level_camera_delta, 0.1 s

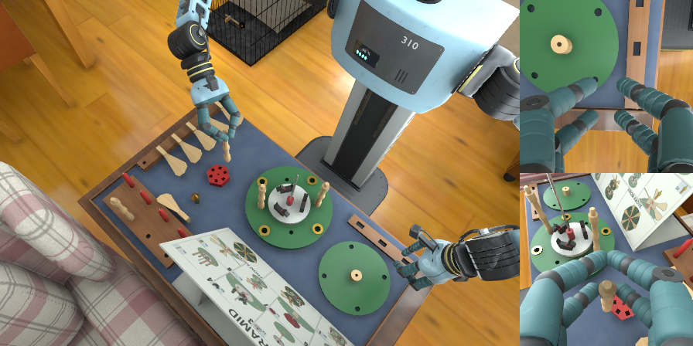R -61 687 431, 37 57 -73, -89 -1 -46, 0, tips 19 -6 130, 19 8 130, -19 16 131, -19 -14 131. L 350 770 152, -21 97 12, 68 5 74, 17, tips 19 17 131, 19 -17 131, -19 -16 131, -19 16 131. Base. Camera 884, 2 90 44, 100 -3 0

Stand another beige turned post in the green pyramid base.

R564499493500483500500t500502499i500497499m500494498r500506498 L500500500500500500499i500500500m500500500r500500500 B500500500
